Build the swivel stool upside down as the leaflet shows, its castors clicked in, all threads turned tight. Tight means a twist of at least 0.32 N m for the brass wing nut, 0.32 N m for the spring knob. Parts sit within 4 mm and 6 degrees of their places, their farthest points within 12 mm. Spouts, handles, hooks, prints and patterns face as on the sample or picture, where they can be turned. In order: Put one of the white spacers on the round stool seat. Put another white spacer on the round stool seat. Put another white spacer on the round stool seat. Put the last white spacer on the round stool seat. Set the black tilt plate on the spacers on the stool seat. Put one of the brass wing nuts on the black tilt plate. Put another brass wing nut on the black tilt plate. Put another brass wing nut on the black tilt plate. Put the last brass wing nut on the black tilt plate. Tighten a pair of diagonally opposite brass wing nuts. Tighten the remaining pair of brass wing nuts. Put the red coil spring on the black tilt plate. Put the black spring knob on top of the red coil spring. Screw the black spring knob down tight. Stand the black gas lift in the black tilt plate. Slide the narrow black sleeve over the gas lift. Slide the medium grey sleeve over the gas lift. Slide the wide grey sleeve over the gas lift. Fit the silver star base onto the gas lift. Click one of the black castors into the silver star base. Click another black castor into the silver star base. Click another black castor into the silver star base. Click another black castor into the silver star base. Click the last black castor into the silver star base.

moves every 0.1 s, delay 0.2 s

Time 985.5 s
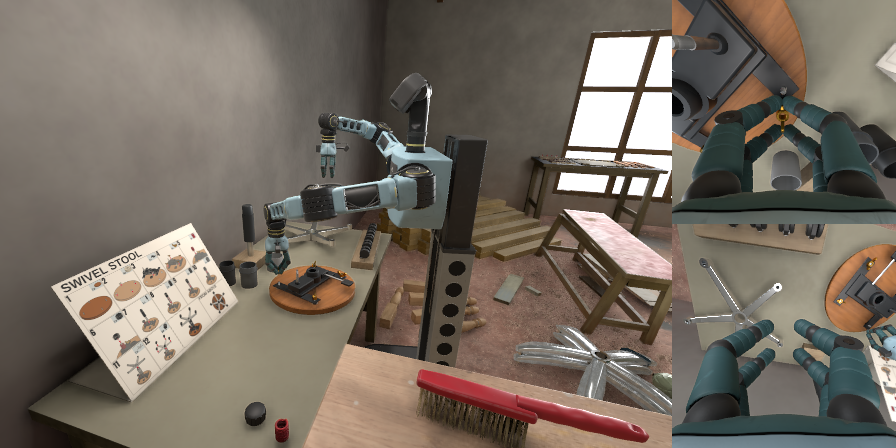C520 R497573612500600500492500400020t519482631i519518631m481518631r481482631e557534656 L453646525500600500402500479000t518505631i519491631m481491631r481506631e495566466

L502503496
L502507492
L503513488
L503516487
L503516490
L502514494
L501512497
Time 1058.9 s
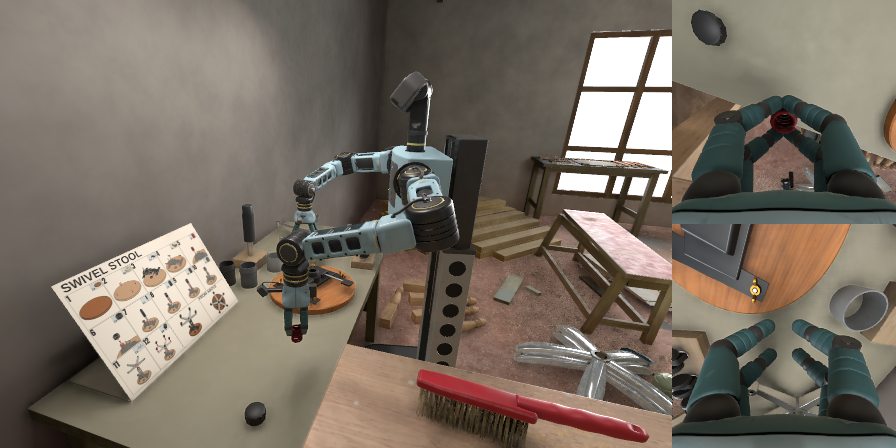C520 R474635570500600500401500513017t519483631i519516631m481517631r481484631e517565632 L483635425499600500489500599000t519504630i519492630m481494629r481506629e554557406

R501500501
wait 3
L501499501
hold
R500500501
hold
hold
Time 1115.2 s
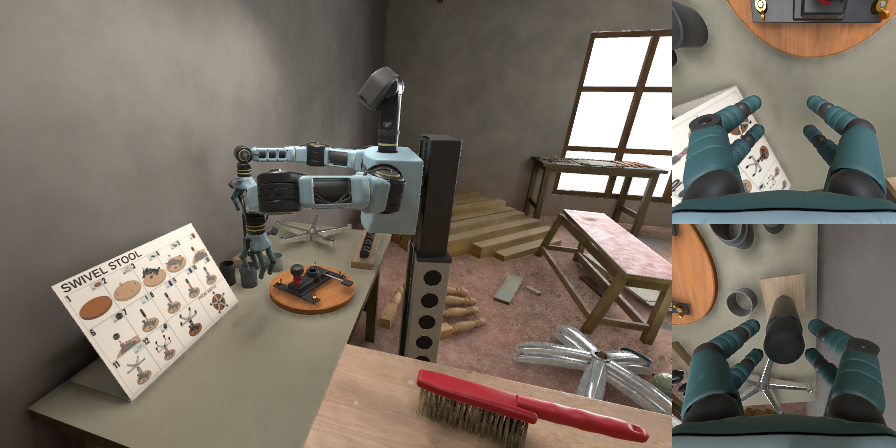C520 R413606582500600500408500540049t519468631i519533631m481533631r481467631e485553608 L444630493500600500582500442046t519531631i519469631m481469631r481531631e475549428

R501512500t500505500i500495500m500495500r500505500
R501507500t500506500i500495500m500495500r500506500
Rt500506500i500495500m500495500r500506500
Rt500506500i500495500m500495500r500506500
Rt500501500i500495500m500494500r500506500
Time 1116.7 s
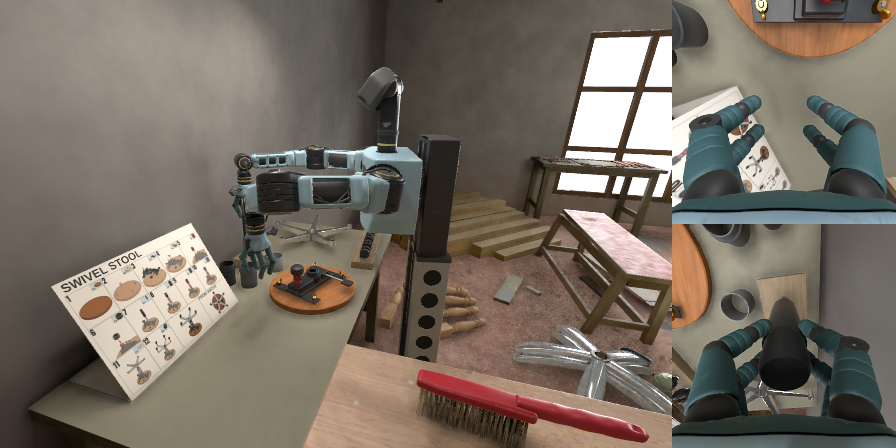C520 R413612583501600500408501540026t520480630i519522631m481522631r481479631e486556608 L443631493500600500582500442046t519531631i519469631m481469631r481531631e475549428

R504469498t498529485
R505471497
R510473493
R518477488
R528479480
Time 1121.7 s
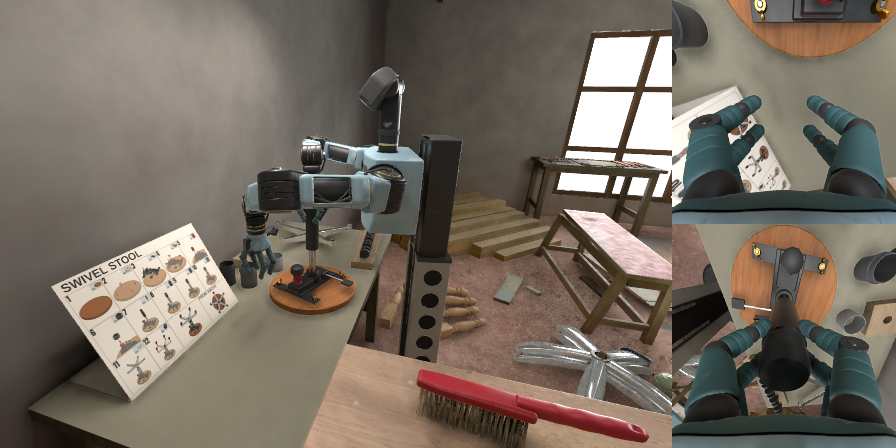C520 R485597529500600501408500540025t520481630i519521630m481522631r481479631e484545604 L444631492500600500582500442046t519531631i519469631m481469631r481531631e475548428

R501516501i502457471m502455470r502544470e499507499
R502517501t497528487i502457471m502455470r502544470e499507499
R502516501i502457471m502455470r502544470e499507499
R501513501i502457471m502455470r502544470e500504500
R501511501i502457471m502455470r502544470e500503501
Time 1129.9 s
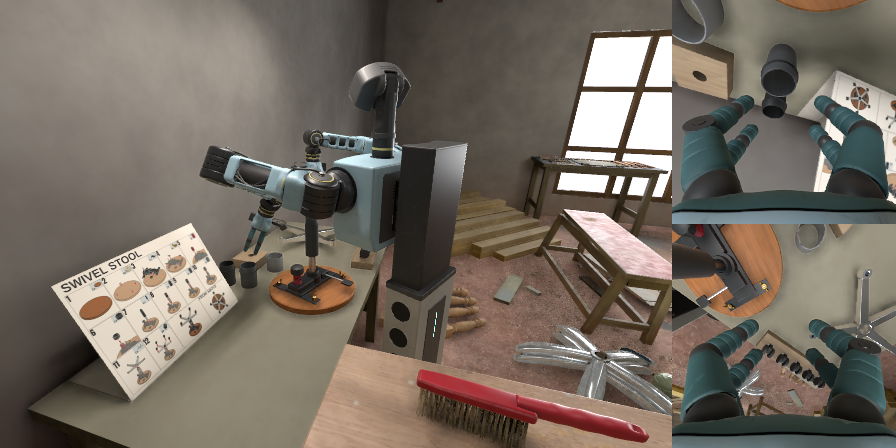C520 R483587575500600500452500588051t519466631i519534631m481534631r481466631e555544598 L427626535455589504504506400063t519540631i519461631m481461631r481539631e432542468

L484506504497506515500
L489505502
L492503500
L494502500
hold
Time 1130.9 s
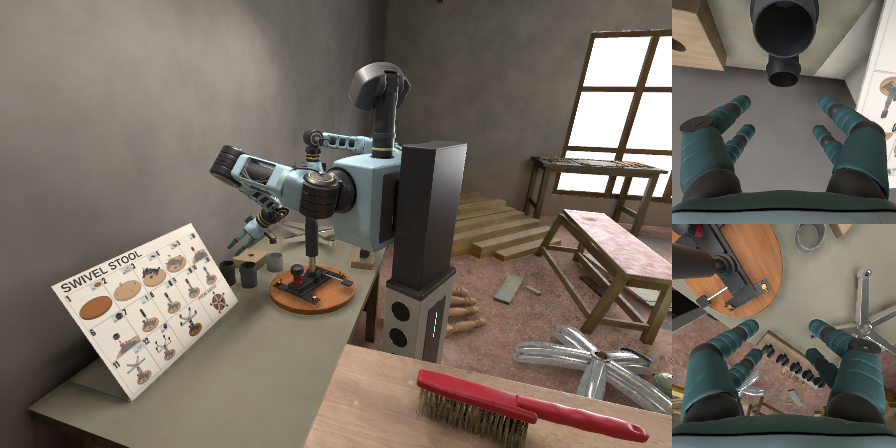C520 R483587575500600500452500588051t519466631i519534631m481534631r481466631e555544598 L415629539430571507489500401069t519543631i519458631m481458631r481542631e435543476

L499505499
L498512500e499513502
L496521500e498523502
L494528500e499527504
L493532500e500526504
L492534500
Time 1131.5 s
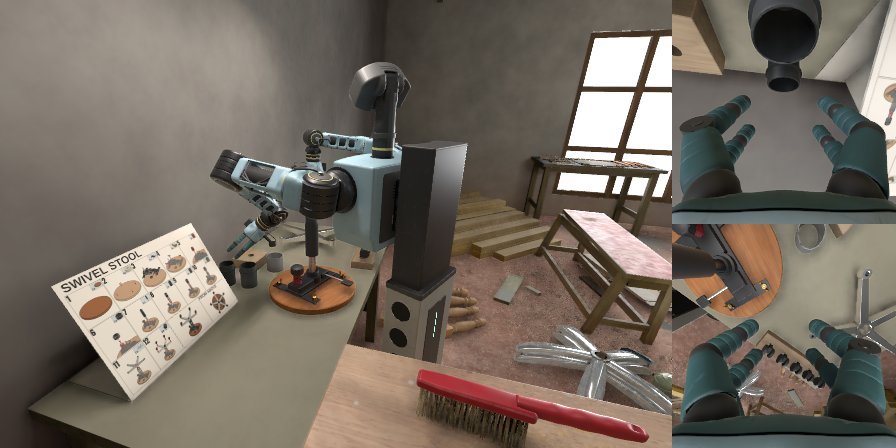C520 R483587575500600500452500588051t519466631i519534631m481534631r481466631e555544598 L414633539430571507490500401069t519543631i519458631m481458631r481542631e435546476

L492534500
L490533500
L487529500
L483524501
L482518501
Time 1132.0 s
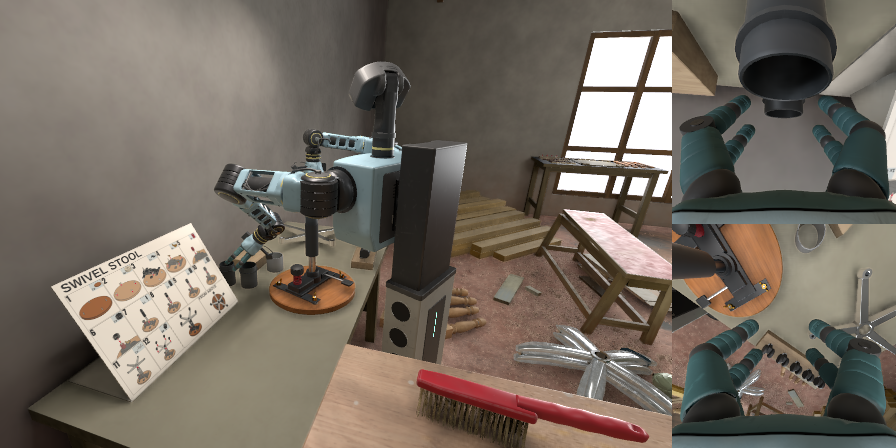C520 R483587575500600500452500588051t519466631i519534631m481534631r481466631e555544598 L410646539430571507490500401069t519543631i519458631m481458631r481542631e435556479

L483513501t500495500i500505500m500506500r500494500
L486508500
L490505500t500495500i500505500
Lt500495500i500505500m500505500r500495500
Lt500495500i500505500m500505500r500495500
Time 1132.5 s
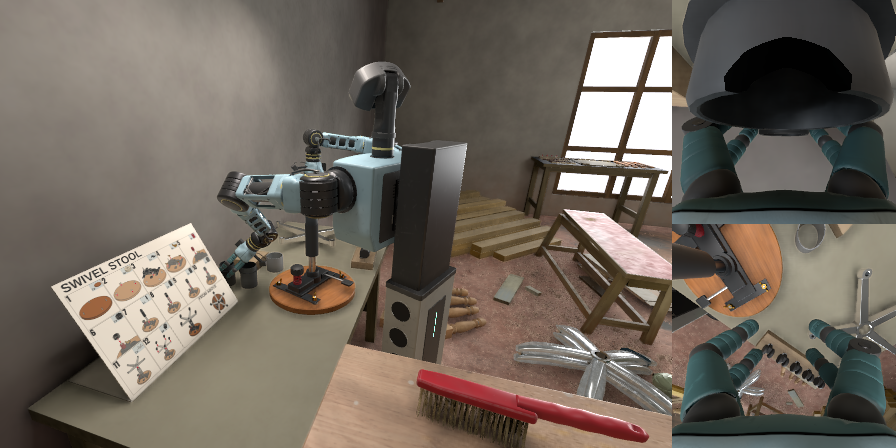C520 R483587575500600500452500588051t519466631i519534631m481534631r481466631e555544598 L403653540430571507490500401062t519539631i519461631m481462631r481538631e436562480

L500500499t500495500i500505500m500505500r500495500
Lt500495500i500505500m500505500r500495500
Lt500495500i500505500m500505500r500495500
Lt500495500i500505500m500500501r500501500
L500497499t499500500i500501500m500501500r500499500
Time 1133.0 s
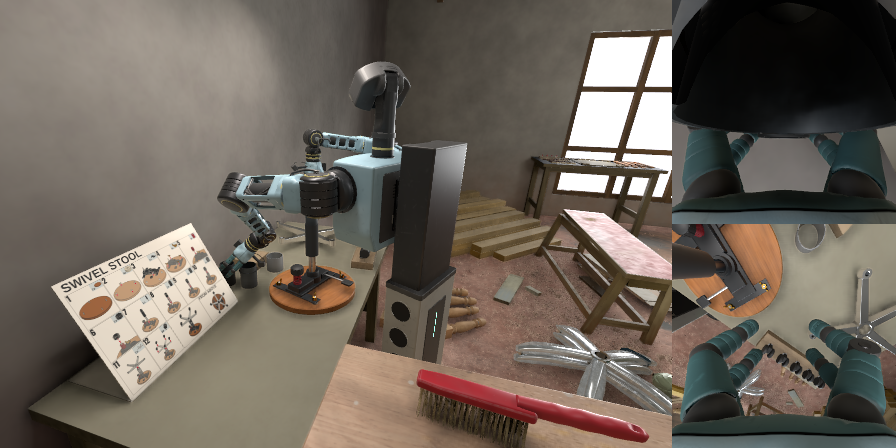C520 R483587575500600500452500588051t519466631i519534631m481534631r481466631e555544598 L402653540430571507489500401048t519532631i519468631m481467631r481533631e437562480

L500492499t500497499i500506499m500507499r500493499
L500484500503497499500t500495499i500509499m500511498r500490499
L501476500509492496500
L501466502517484491500
L503457505525477486500
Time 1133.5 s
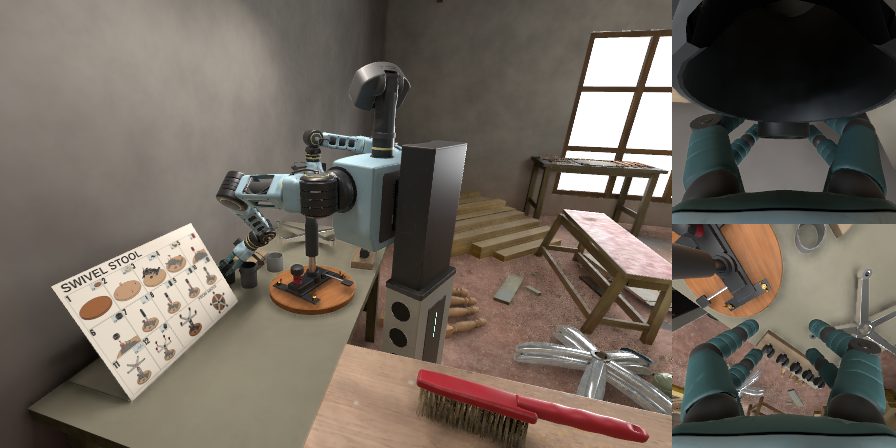C520 R483587575500600500452500588051t519466631i519534631m481534631r481466631e555544598 L402651540430571507491501400045t519530631i519470631m481468631r481531631e436561479

L505446509531468481500m500508499
L508436513536461477500
L512430516538454473500
L517428518538450470500
L522428519535448468500
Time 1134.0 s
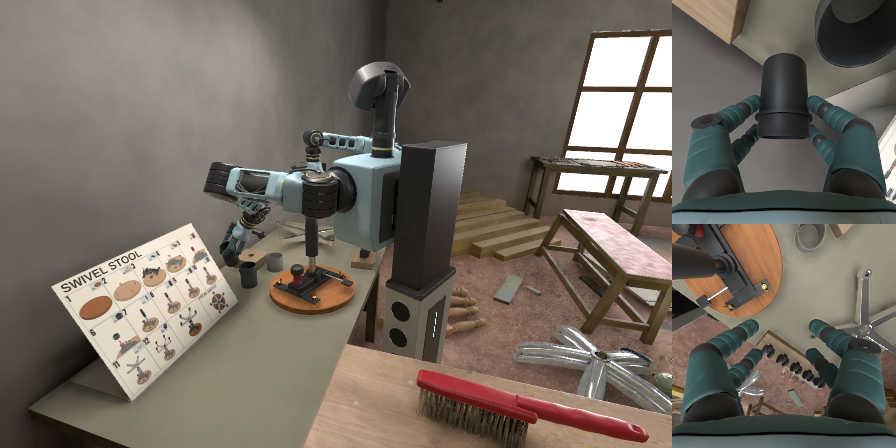C520 R483587575500600500452500588051t519466631i519534631m481534631r481466631e555544598 L404632543444582512532534412044t519530631i519470631m481468631r481531631e431553470

L528429518532446467500
L533431517528445466500
L539434514524444465500
L544437510521443463500
L550442506517442461500
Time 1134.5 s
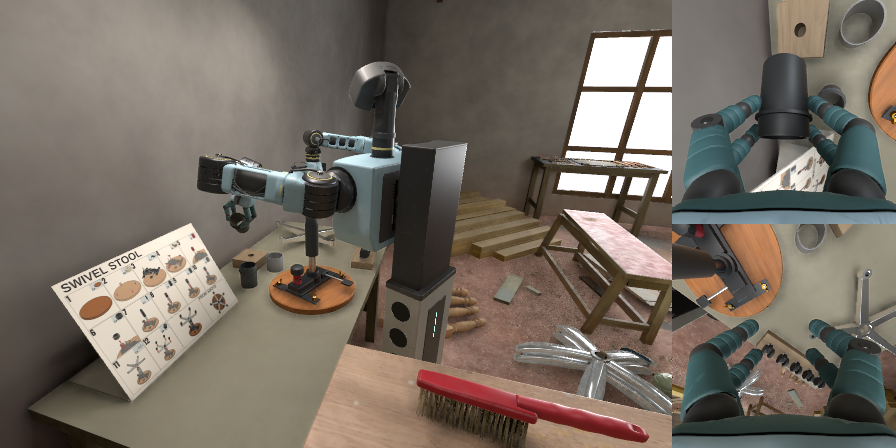C520 R483587575500600500452500588051t519466631i519534631m481534631r481466631e555544598 L414605551472593522592533478044t519530631i519470631m481468631r481531631e429546462

L554446501513442460500e501488494
L558450496509442459500e500490491
L562456491505443458500e499491486
L565461485501444456500e498494481
L566468479497445455500e498495478
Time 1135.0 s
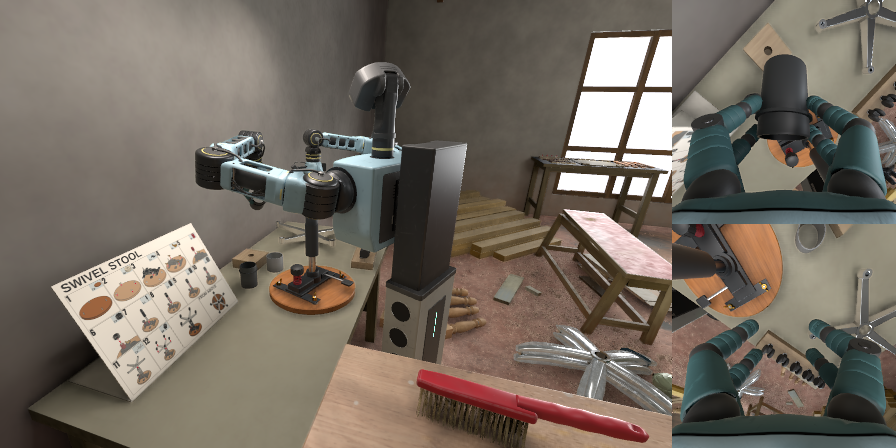C520 R483587575500600500452500588051t519466631i519534631m481534631r481466631e555545598 L435583552502595532582480554044t519530631i519470631m481469631r481531631e429541459

L567474474494445454500
L567480468490447453500
L566486463486448452500
L562492459483452452500
L556497458482457454500
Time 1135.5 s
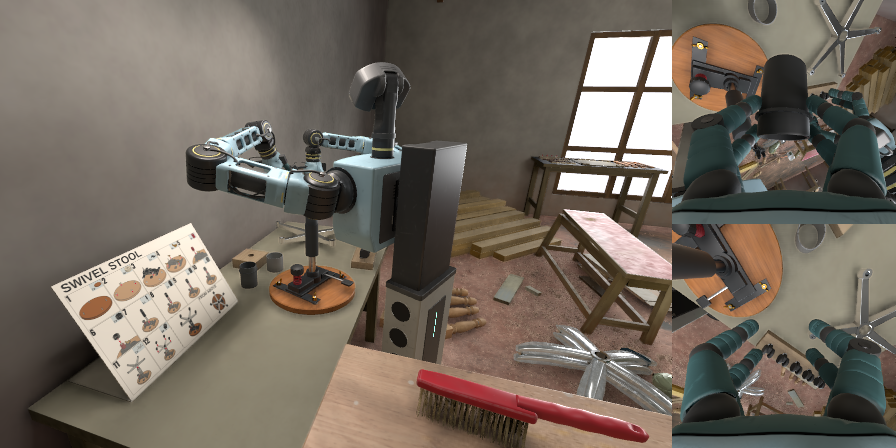C520 R483587575500600500452500588051t519466631i519534631m481534631r481466631e555545598 L461571543531586540502457590044t519530631i519470631m481469631r481531631e428539449

L546501462483465460500
L534502470486474469500
L523503481490484480500
L515504492494492489500
L510504499
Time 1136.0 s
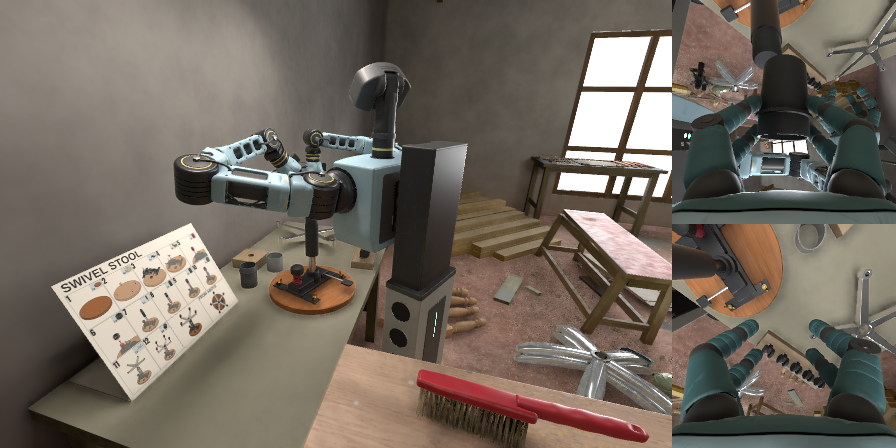C520 R483587575500600500452500588051t519466631i519534631m481534631r481466631e555545598 L480570529552572545441493580044t519530631i519470631m481469631r481531631e428543433

L507503502
L505502502
L504501501
hold
L502500500
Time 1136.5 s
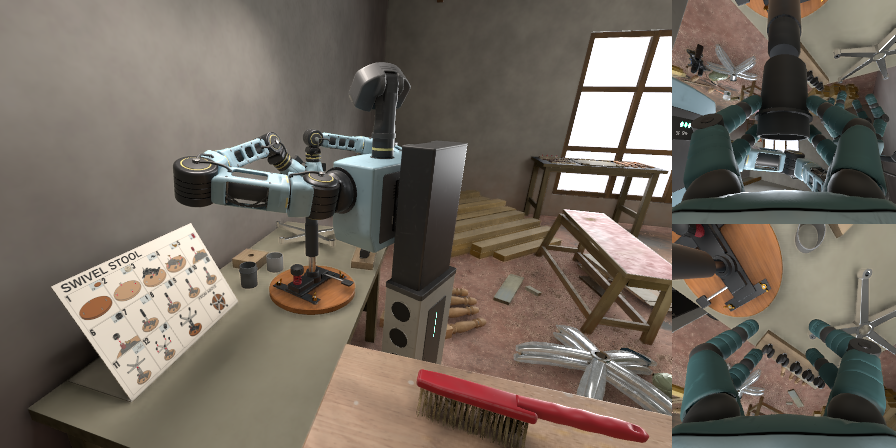C520 R483587575500600500452500588051t519466631i519534631m481534631r481466631e555545598 L484571528555571545437500578044t519530631i519470631m481469631r481531631e428544432

hold
hold
L500504499497500502500
L500509499494500504500e500491509
L500513499494501505500e499494509
L501515500495501504500
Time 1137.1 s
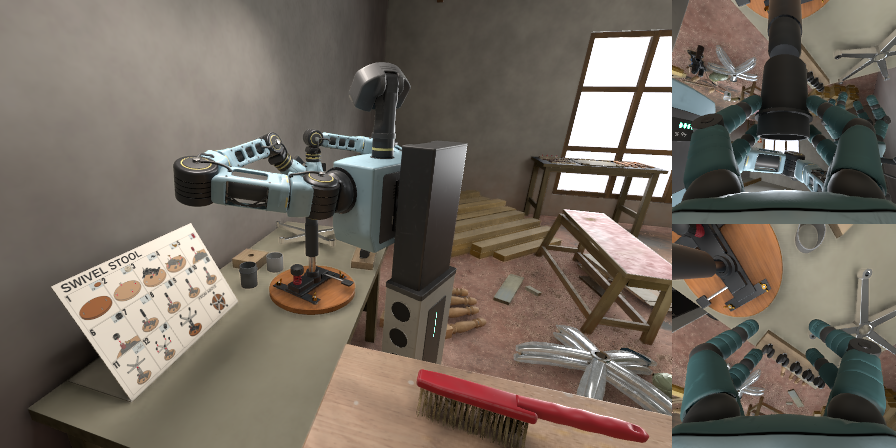C520 R483587575500600500452500588051t519466631i519534631m481534631r481466631e555545598 L484572528554572544437501578044t519530631i519470631m481469631r481531631e428544433

L501518500
L501524499
L501533499
L501542499
L501549499
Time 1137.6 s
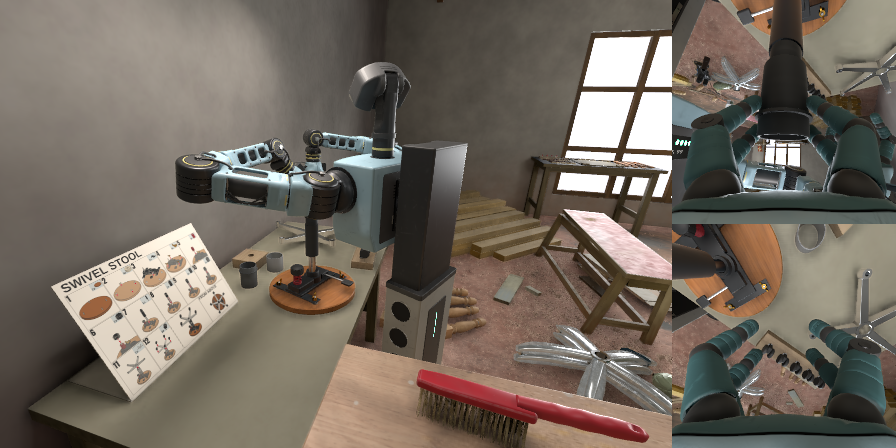C520 R483587575500600500452500588051t519466631i519534631m481534631r481466631e555545598 L484579528552576539438502578044t519530631i519470631m481469631r481531631e428543436

L501552499
L501553499
L501553499e498517502
L501553499e498515505
L501553499e499516506
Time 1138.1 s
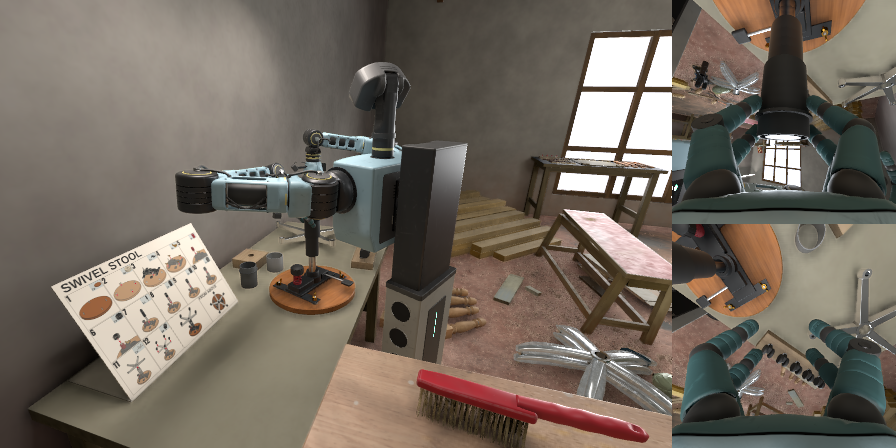C520 R483587575500600500452500588051t519466631i519534631m481534631r481466631e555545598 L484599528552576539438502578044t519530631i519470631m481469631r481531631e427551436

L501553499
L501552499
L501549499
L501544499
L501536499
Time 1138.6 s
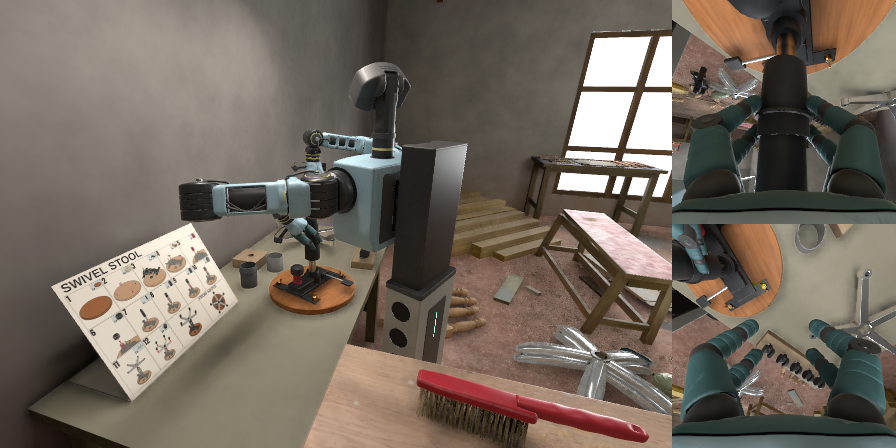C520 R483587575500600500452500588051t519466631i519534631m481534631r481466631e555545598 L484620528552576539438502578044t519530631i519470631m481469631r481531631e427558438

L501528499
L501522499
L501517499
L501511499
hold
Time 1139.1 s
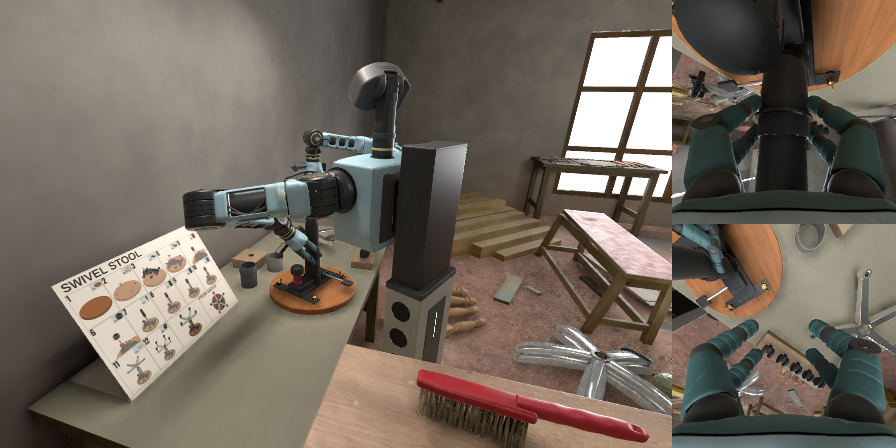C520 R483587575500600500452500588051t519466631i519534631m481534631r481466631e555545598 L484634528552576539438502578044t519530631i519470631m481469631r481531631e427564441

hold
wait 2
R501496499 Lt500498500i500504499m500504499r500496499
R501492499 L500499499t500501500i500501500m500501500r500501500
R501485499 L496496496t500502500i500498500m500498500r500502500
R501481500 L491492492t500504500i500496500m500496500r500504500
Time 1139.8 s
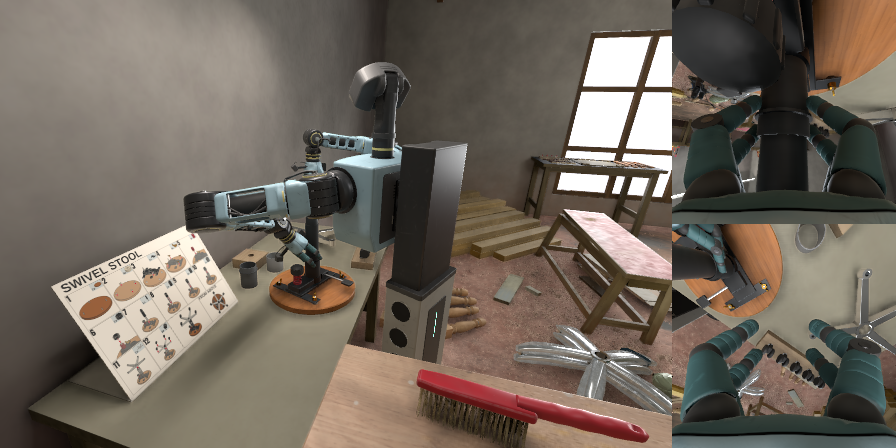C520 R483587575500600500452500588051t519466631i519534631m481534631r481466631e555544598 L484636528552576539438502578044t519530631i519470631m481469631r481531631e427565441

R501481500 L482485485t500510500i500488500m500489500r500510500
R501484499 L475479480501502502500t500502500i500497500m500498500r500502500
R501490499 L472476482504513512500t500507500i500492500m500493500r500507500
L473477490508526525500m500496500
L475481500510539536500e496477514
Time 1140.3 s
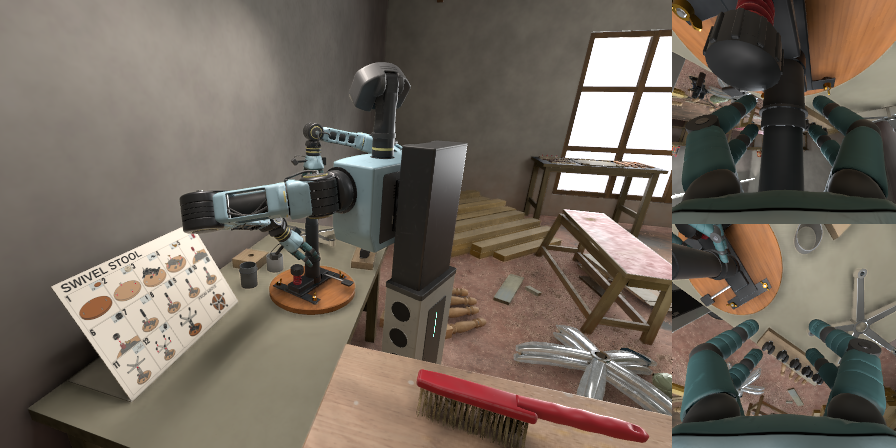C520 R483581575500600500452500588051t519466631i519534631m481534631r481466631e554542597 L479632525551576539438502578059t519538631i519463631m481461631r481538631e428563435

L476485509509548541500t500503500i500497500m500498500
L476490515506553542500
L475494518503556541500i500498500m500499500r500501500
R501499499 L476499519500558539500m500499500r500501500
L476504520496559537500r500502500e503482554
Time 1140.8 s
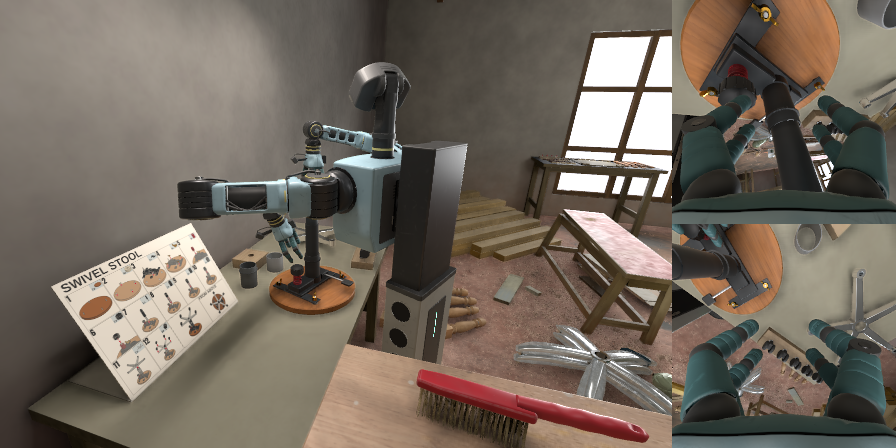C520 R483580575500600500452500588051t519466631i519534631m481534631r481466631e554542597 L468625524532591528488474596069t519543631i519458631m481458631r481542631e427556439

L478508519491560535500m500499500e507484557
L478511519487560533500t500501500i500499500m500498500e512485560
L480514518483561530500e516488559
L480516517479561527500t500502500i500499500r500501500
L481519516475560525500
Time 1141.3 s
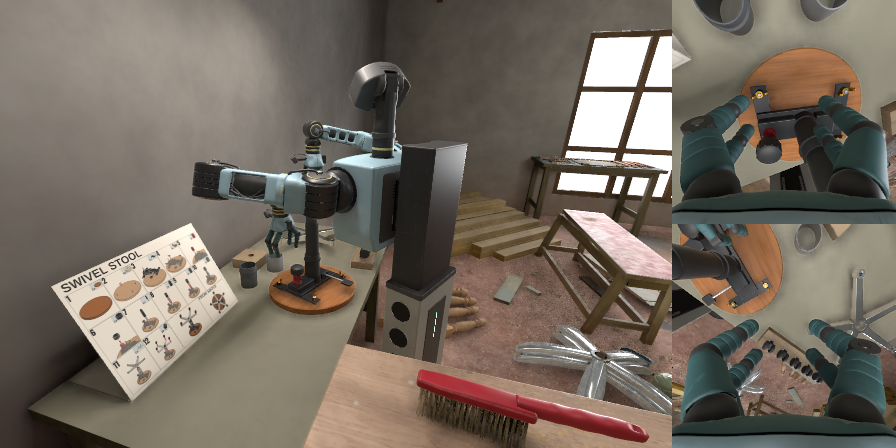C520 R483580575500600500452500588051t519466631i519534631m481534631r481466631e554541597 L457627531498599510571494570071t519543631i519456631m481456631r481544631e428549460

L481520515471559523500i500499500m500499500r500501500
L482522514467558520500
L483522514463556518500i500498500m500499500r500501500
L483523513459554516500r500501500
L484524513456551514500t499501500m500499500
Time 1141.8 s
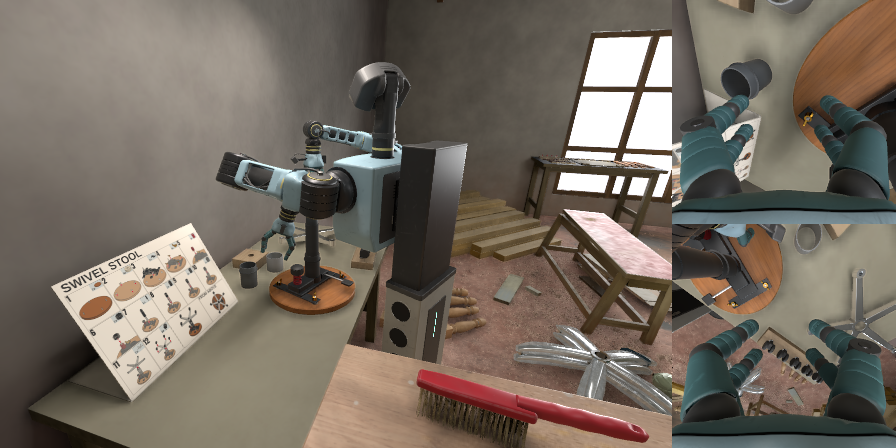C520 R483580575500600500452500588051t519466631i519534631m481534631r481466631e554542597 L449635538465593492593535491074t519545631i519456631m481455631r481545631e438548482

L485523512455547511500r500501500e538537537
L487522511457541509500t500501500e533545526
L490518508464531506500e525545515
L492514504472522504500e519535508
L493509500483513502500e510524503
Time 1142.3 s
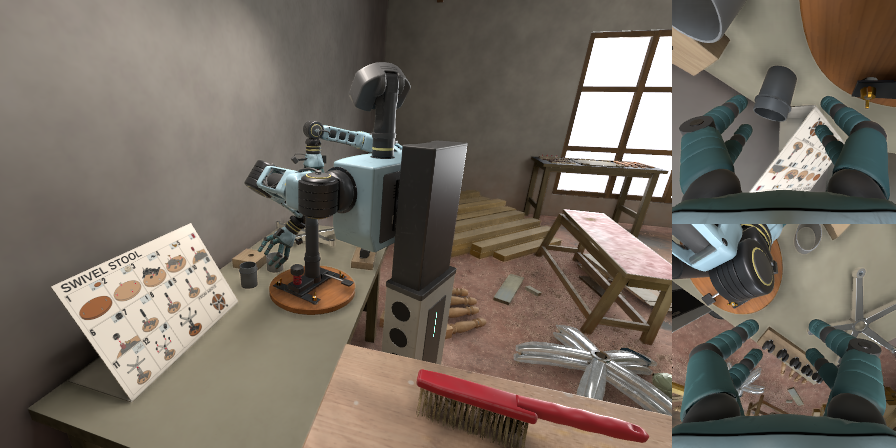C520 R483580575500600500452500588051t519466631i519534631m481534631r481466631e554542597 L441643543437574476554520418076t518546631i519454631m481454631r481546631e453558498

L493506497e504513501
L494504496
L494503496
hold
hold
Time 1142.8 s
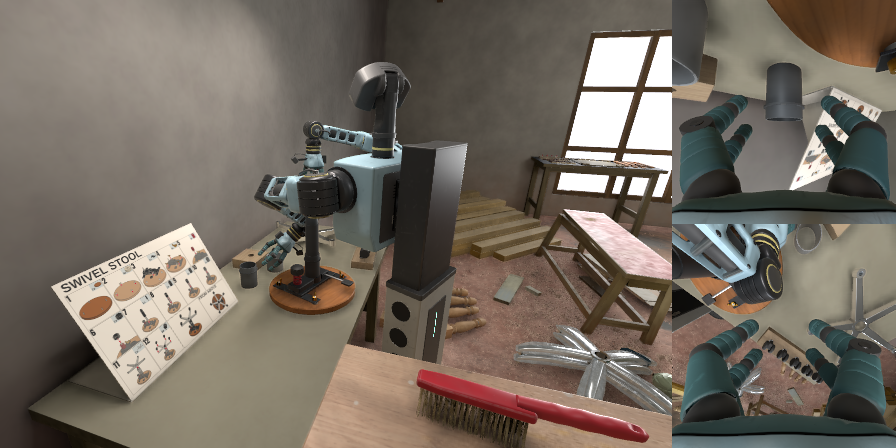C520 R483580575500600500452500588051t519466631i519534631m481534631r481466631e554541597 L438647544429564472536500407076t519546631i519454631m481454631r481546631e457567500

L499500498
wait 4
L499499498
R499499499
hold
hold
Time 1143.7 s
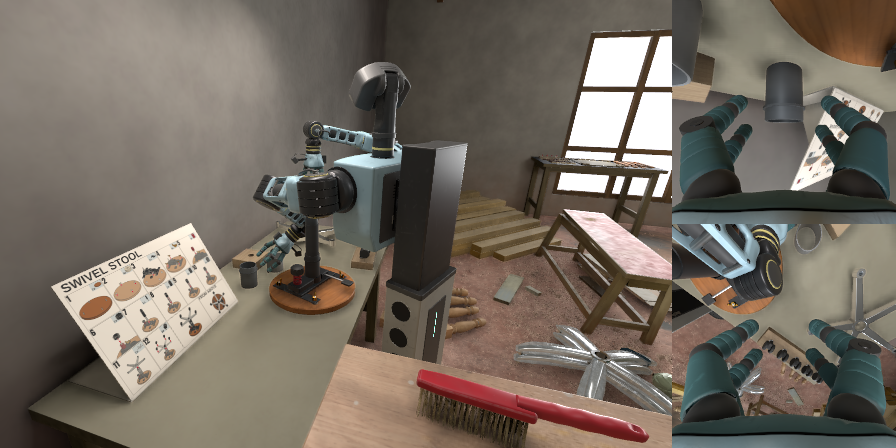C520 R483580575500600500452500588051t519466631i519534631m481534631r481466631e554541597 L437648544429564472536500407076t519546631i519454631m481454631r481546631e456567500

R500500498
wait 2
L496502497
L491505495
L484509492
L480511490
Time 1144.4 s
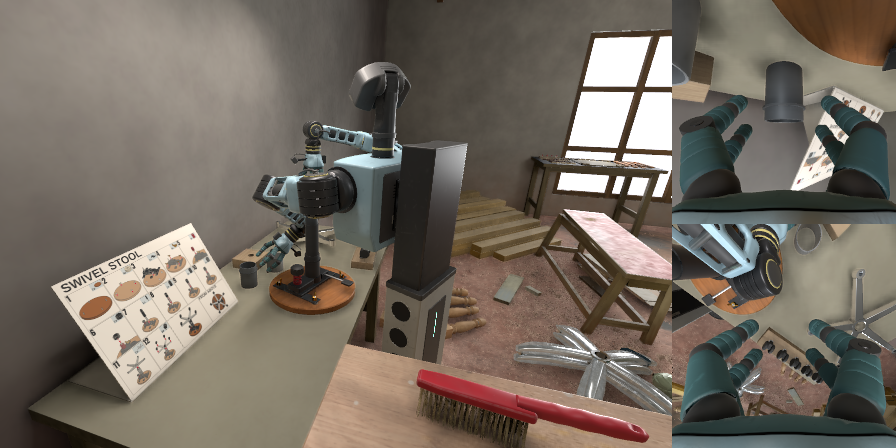C520 R483580575500600500452500588051t519466631i519534631m481534631r481466631e554541597 L436648543429564472536500407076t519546631i519454631m481454631r481546631e456567500

L477512490e491510490
L477512489e490513488
L480511490e492513490
L483509492t500495500i500504500m500504500r500495500
L487507494
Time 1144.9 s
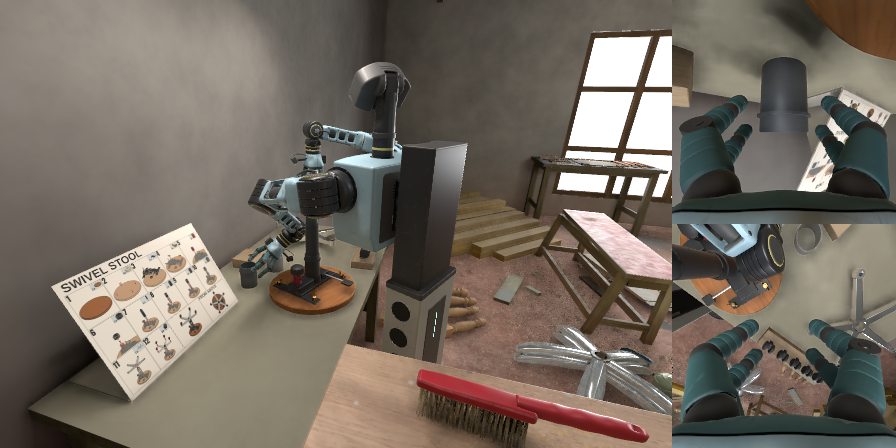C520 R483580575500600500452500588051t519466631i519534631m481534631r481466631e554542597 L428653540429564472536500407076t519546631i519454631m481454631r481546631e453570497

L490504495t500495500m500504500r500495500
R501499499 Lt500495500i500504500m500504500r500495500
Lt500495500i500504500m500505500r500495500
L499500498t500495500i500504500r500495500
Lt500495500i500504500m500505500r500495500
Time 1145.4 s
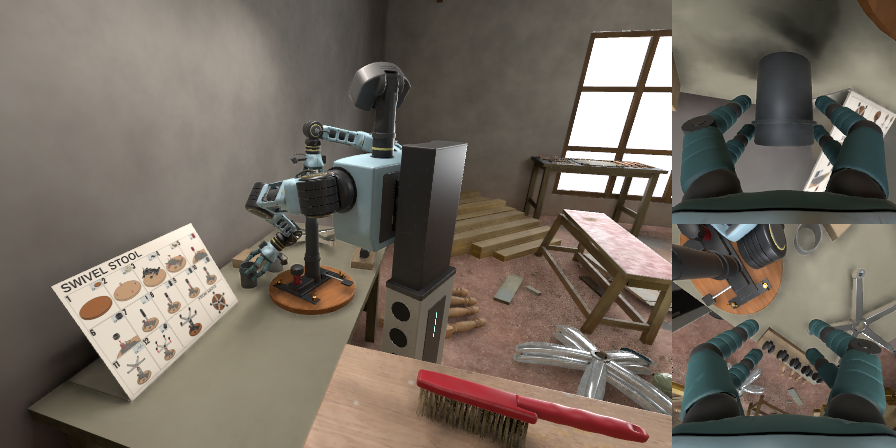C520 R483580575500600500452500588051t519466631i519534631m481534631r481466631e554541597 L423655538429564472536500407065t519539631i519459631m481459631r481540631e451572494

Lt500495500i500504500m500505500r500495500
Lt499500500i500505500m500500499r500499500
R502499501 Lt500499500i500501500m500501500r500499500
R505497504 Lt500495499i500506499m500507499r500493499
R511495511 L501497499t500493499i500508499m500510499r500491499
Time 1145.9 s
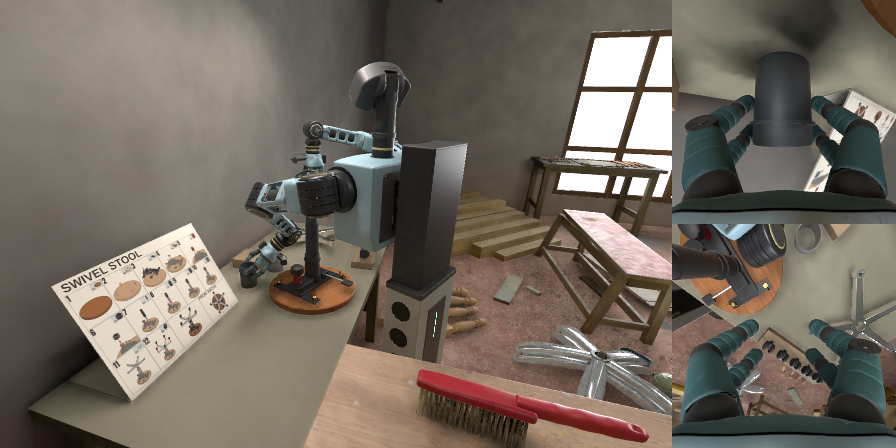C520 R483580575500600500452500588051t519466631i519534631m481534631r481466631e554541597 L423655538429564472536500407057t518536631i519463632m481461631r481536631e451572494

R519492520 L501491499r500491499
R528491530 L499485503i500508499
R537492539 L496481509
R540496543 L494473508r500493499
R539503541 L493463499
